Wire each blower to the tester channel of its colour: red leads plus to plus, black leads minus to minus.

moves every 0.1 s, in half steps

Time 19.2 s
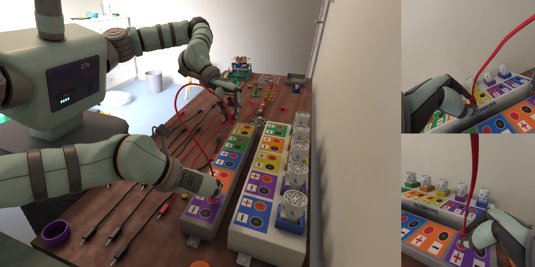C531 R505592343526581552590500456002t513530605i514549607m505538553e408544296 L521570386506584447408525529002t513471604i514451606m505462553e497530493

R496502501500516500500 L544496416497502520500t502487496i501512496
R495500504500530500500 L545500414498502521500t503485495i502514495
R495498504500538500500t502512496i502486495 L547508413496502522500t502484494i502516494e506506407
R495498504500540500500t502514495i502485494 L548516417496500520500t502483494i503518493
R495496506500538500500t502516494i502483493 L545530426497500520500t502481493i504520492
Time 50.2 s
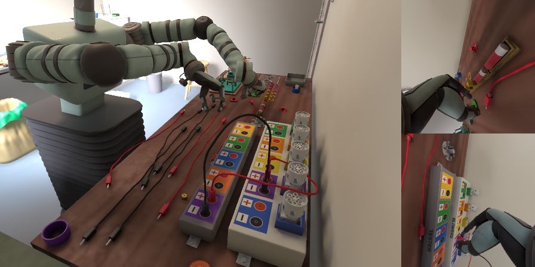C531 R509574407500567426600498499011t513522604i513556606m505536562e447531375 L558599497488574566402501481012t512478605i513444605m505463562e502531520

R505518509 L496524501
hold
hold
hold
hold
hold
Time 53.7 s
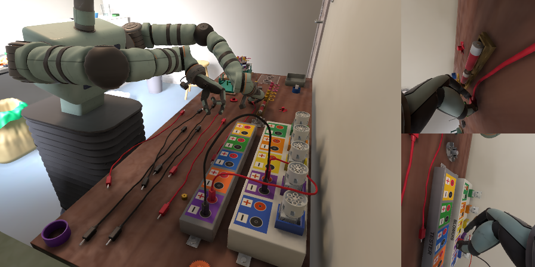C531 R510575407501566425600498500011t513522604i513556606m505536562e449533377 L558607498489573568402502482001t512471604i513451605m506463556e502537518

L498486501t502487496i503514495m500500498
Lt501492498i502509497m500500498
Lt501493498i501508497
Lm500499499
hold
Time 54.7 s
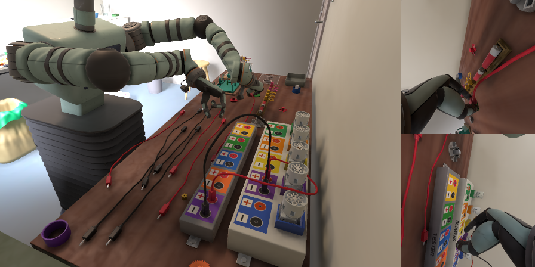C531 R510578407501566425600498500011t513522604i513556606m505536562e449535377 L554595495491573568401502484002t512471604i513451606m506462553e501530520

R496526501 L442416488502506501500t502488496i502513495e488432510
R496530501 L425426493502506501500t502486495i503515494e485432513
R496532501 L410444500502504501500t502484494i503517493
R496536501 L399462505503504503500t502482493i503518492
R498536499 L395478512503504503500t503480492i504520491
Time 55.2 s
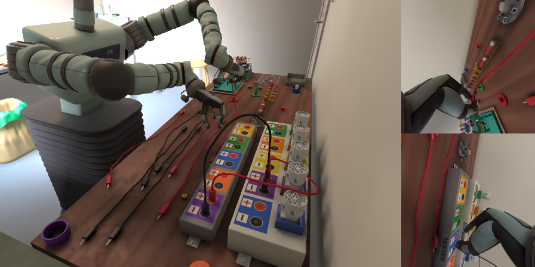C531 R510588407501566425600498499011t513522604i513556606m505536562e449540378 L532580495495572570400502491001t512470604i517452606m506462553e497511525

R498534499 L396486521503504503500t503479491i503521490
R496530501 L399490532503504503500
R496526501 L405492547502504501500t505479492
R498522501 L422494561502504501500e484480538
R498520501 L441494570503502503500e487494554
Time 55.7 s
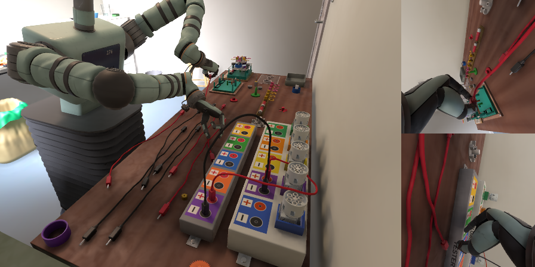C531 R510597407501566425600498499011t513522604i513556606m505536562e449546379 L508578507498570571400501496001t511471604i513452605m506462552e491501532

R498516501 L465496565503502503500
R496510501 L483498549
R496504501 L493498527t504482493i503518493
Lt504488496i502512496
Lt503491497i500510497
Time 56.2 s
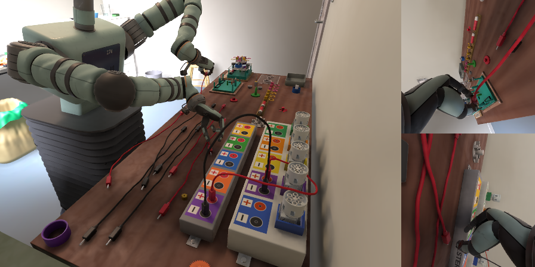C531 R510599408501566425600498500011t513522604i513556606m505536562e449548379 L505578516498570572400500497001t512470604i516451606m506462552e489501542

R498496499 Li498510496
hold
hold
hold
hold
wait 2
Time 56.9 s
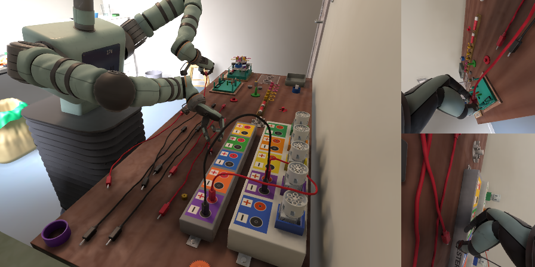C531 R510599408501566425600498500011t513522604i513556606m505536562e449548379 L505578516498570572400500497002t514471604i513451606m506462552e489501542

R491510498500494500500
R485522498500488500500
R480526497500486500500
R482524497500486500500
R489522497
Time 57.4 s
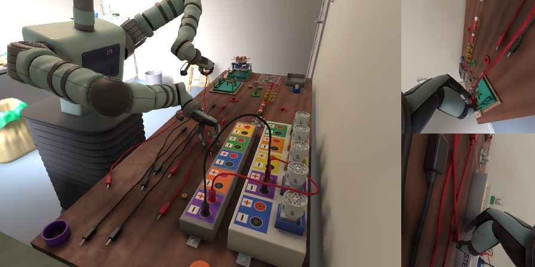C531 R507605407508566425600498509011t513522604i513556606m505536562e447550376 L505578516498570572400500497002t514471604i513451606m506462552e489501542

R493518498
R498508499
R498500501
hold
Lt500490497
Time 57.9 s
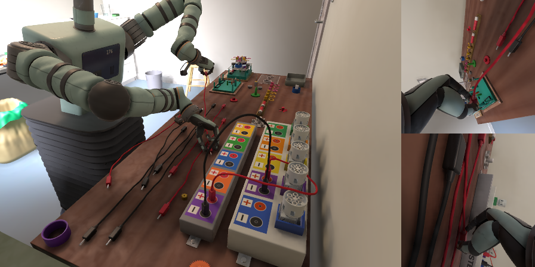C531 R506607407509566425599498510011t512522604i513556606m505536562e447552375 L505578516498570572400500497002t514471604i513451606m506462552e489501542

Rt501503500i500497500
Rt501505500i500494500
hold
Rt501505500i501493500
Rt501505500i501493500
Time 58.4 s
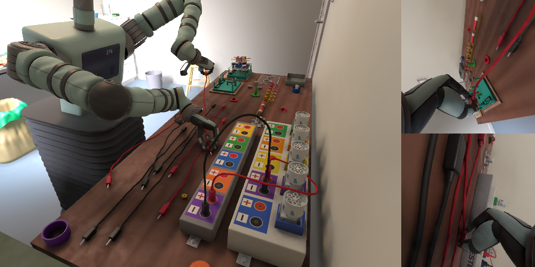C531 R506607407509566425599498510004t512527605i513551606m505536562e447552375 L505578516498570572400500497002t513471604i513451606m506462552e489501542

Ri501493500
Rt500501500i501493499
R498498499t501506498i502491497
Rt502513496i503485494m500500498
Rt502518493i503482492m500500497
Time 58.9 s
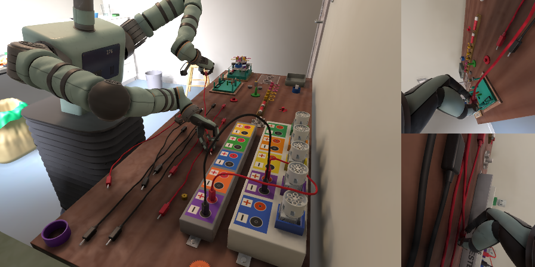C531 R507607407509566425599498510001t513528605i514548606m505536561e447552375 L505578516498570572400500497002t513471604i513451606m506462552e489501542

hold
Rt502517494i502481492m500500497
Rm500500497
Rt505516495
R498496499t505514496i503484494m500500497
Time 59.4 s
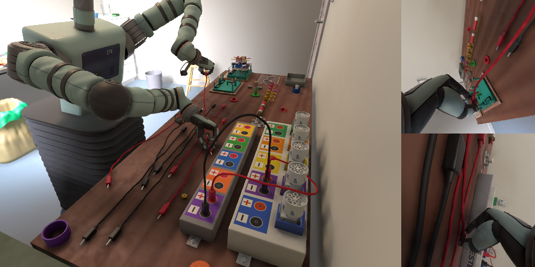C531 R507607407509566425599498510001t511528604i513547606m505536557e447552375 L506579516498570572400500497002t513471604i513451606m506462552e489501542

R498492499t505516494i503483493 L496496499
R498488499t504515495i503485494m500500497
R498488501t502511497i501489496
Rt502509498i500491497m500501498
hold
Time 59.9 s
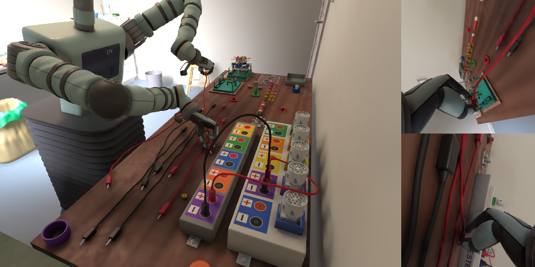C531 R507606407509566425599498510002t513528605i514548606m505537553e447551375 L505578516498570572400500497002t513471604i513451606m506462552e489501542

hold
Lt500490497
R496494499t501510497i501490497 L499494498
R498484501t501511496i502489496 L505476490
R499470502501500498500 L513458481496502499500
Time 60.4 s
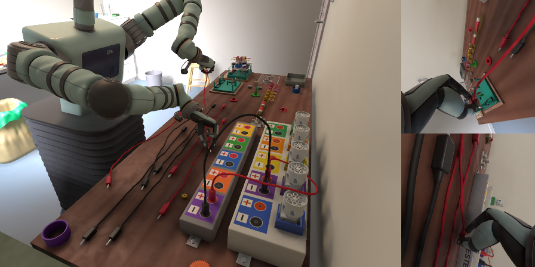C531 R507604407509566425599498510002t514528605i513548606m505537553e447551375 L507575514498570571400500497002t512471604i513451606m506462552e488500542

R499456502509500495500m500501500 L517446472484506496500
R499446504517502493500e495470483 L518440468473510493500
R499442504521504492500e492468481 L518442463469512493500
R499440504522506491500e490472480 L519446459466512491500t500488496i502512495
R500438500522506491500e487472479 L522450454466512491500t501486496i503514495
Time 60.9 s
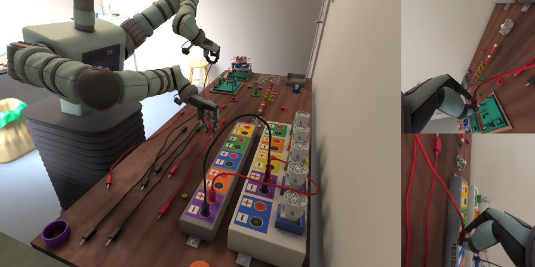C531 R507590409512577437599490506002t514528605i514548606m505538553e445543371 L513561503508586550400506506002t512471604i513451605m506462552e483499553

R500440500522504491500e486476479 L521454450467514493500t502484495i503516494
R498440501522504491500e484476480 L518460447467514493500t503482494i503517493
R498440499522504491500e484476480 L517464445466512491500t503481492i502519491
R497442497522504489500 L516470443466512491500t503480492i501520491
R497442497522506489500 L517476439467514493500t505481492
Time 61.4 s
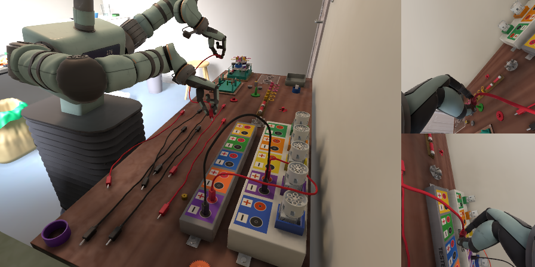C531 R507575409517587455598480499002t514528605i514548606m505538553e440536365 L519552487519596519402516514000t508469604i516452606m506462552e482501557

R499440496522506491500 L517480437467514493500t507481493
R498440494522504491500 L515484437467512493500
R495442491524504491500 L512488436464512492500
R495442489524504491500 L512494434464512492500t508481492
R495442485522504489500 L512498434467514493500
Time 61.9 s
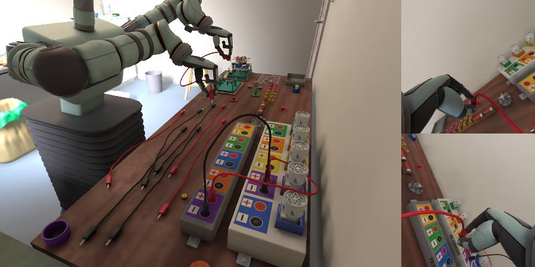C531 R507559407524594474596473490002t514528605i514548606m505538553e434530359 L524549469526596486406528519000t509470604i516452606m506462552e485504554

R494446479522504489500 L512500434467514493500
R491452469522504491500 L514506433464512492500t509481492
R488460460522504491500 L514512433465512496500
R486476452522506491500 L515518431471512507500
R486492446522506491500 L520526427477512519500
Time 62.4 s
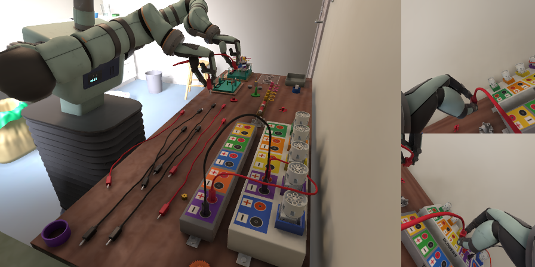C531 R505550398531595493592468479002t513528605i514548606m505538553e423529351 L529552449522587457408533520001t513470604i516451606m506462552e491511548

R488508445522504491500 L523538429481512527500e529528450
R493518448522504489500 L524548432481512528500
R496528453522504489500 L522556441482512530500
R501538460522504491500 L523566449482512530500
R505542469522504491500 L523572458482510530500
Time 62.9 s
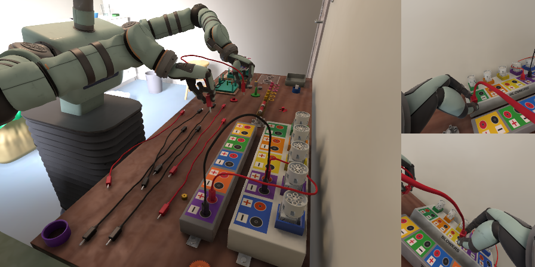C531 R505556386539592510589466470002t513528605i514548606m505538553e409537343 L534565433495582443404513526001t515470604i516451606m506462552e498521537

R510546476522504491500 L521578467484510530500
R509546483522504491500 L518582476487508520500e514550464
R509544487521504492500e489534497 L516584483493504511500
R508534491517504493500 L512570490
R507524496513504494500 L507550496
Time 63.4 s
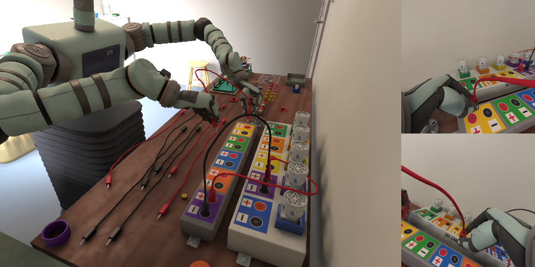C531 R508569381547584527585466459002t513528605i514548606m505538553e404546341 L540587426479575437405500532001t515470604i516451606m506462552e501533529

R502512499 L500528500t502484494i501518492
Lt501490496i499512495
Lt501492497i499510496
hold
Lt501490497i501509497
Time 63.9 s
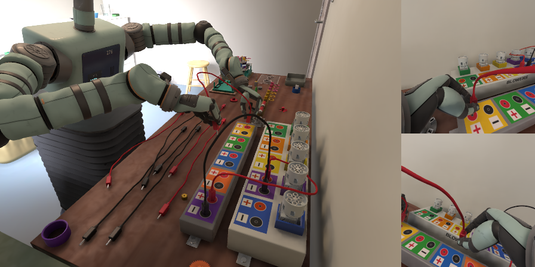C531 R508571381547584528584466458002t513528605i514548606m505538553e403548341 L540589426479574437405500531002t516471604i513451605m506462552e502536528

hold
R501496504
Rt500511496
Lt500491497
hold
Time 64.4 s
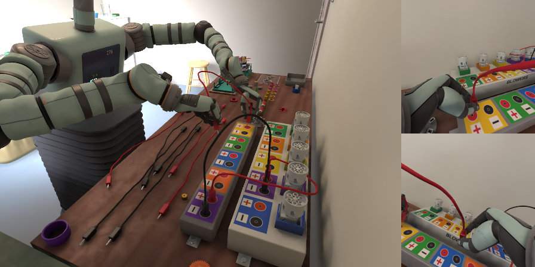C531 R509571381547584528584466458002t513528604i514548606m505538553e404548341 L540589426479574437405500531002t515471604i513451606m506462552e502536528

hold
hold
hold
Lt499491498
L499500502
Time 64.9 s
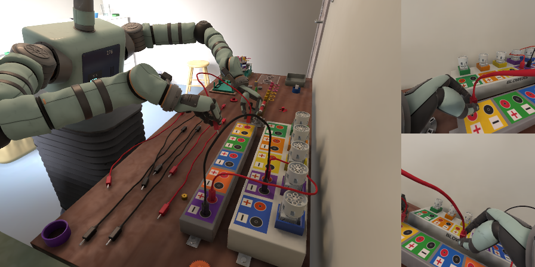C531 R509571381547584528584466458002t512528604i514548606m505538553e404548341 L540589426479574437405500531002t515471604i513451606m506462552e502536528

L501504504
R513496500502500501500 L503508503
R534494496508498506500 L501508502
R560494491514498511500 L495508504
R581496486517498514500t502512497i501488496 L492508507t500489496i502511496
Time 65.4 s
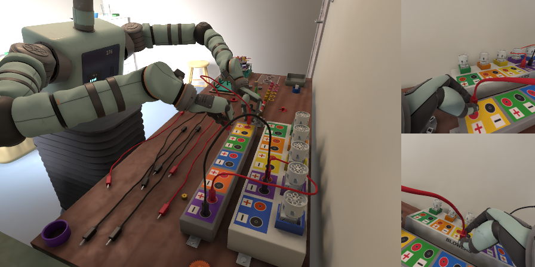C531 R519570380542584535587475457002t512528604i514548606m505538553e410548343 L540592427479574437405500531002t514471605i513451606m506462552e502538528

R595500484519498515500t503514496i502486495 L492508507501496502500t499487495i502513495
R601508482520498517500t503516495i503484494 L493504506501490502500t499485494i502515494
R595522484520500517500t503518494i504482493 L495502504500484500500t500484494i503516494
R585540485519500515500t503519492i503480491 L494502502500482500500t500482493i503518493
R563550488514500512500t503521492i504478490 L494502502500480500500t501480492i504520491
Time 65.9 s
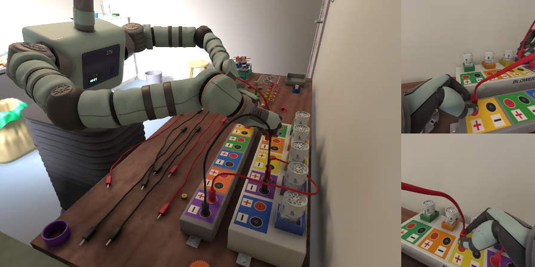C531 R543577375527581551590497456001t513529604i513548606m505538553e434549359 L540592427487574434402500520001t513471604i517452606m506462552e502542530

R536550494508500506500 L494500502500480500500
R514536498 L496498501500486500500
R502516499t502518493i503481492 L496500499502494499500t505481492
Rt502516494i503483493
Rt501510497i501489496
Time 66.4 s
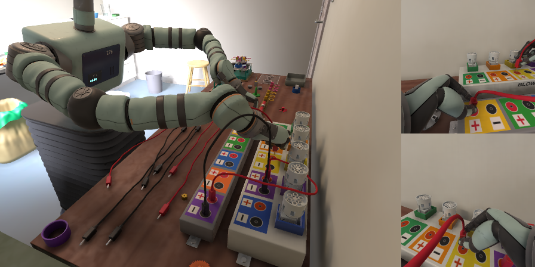C531 R547584375526581553590500456001t512529604i516548606m505538553e440552366 L539592427493574434401500511001t510471604i513453605m506462552e502544530

Rt503510497 L499502502
hold
hold
R494498502 Lt506479492i503518492
hold
